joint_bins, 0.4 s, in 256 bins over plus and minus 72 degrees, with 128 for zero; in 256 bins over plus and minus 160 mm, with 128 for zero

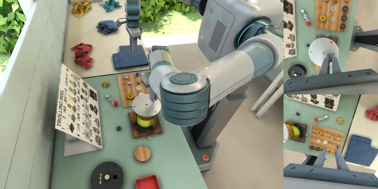R joints 99 50 -106 132 -92 79 75, 453 -228 266, 0 0 -100, 10 -99 0, 36. L joints 96 28 -113 133 80 -72 30, 414 100 212, 0 0 -100, -97 -25 0, 9. Torso joints 864. Base. Camera 626 639 874, -18 -65 -74, -97 23 3

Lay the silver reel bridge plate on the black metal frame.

128 128 128 128 128 128 128 71 126 128 127 127 126 128 128 1 128 128 128 128
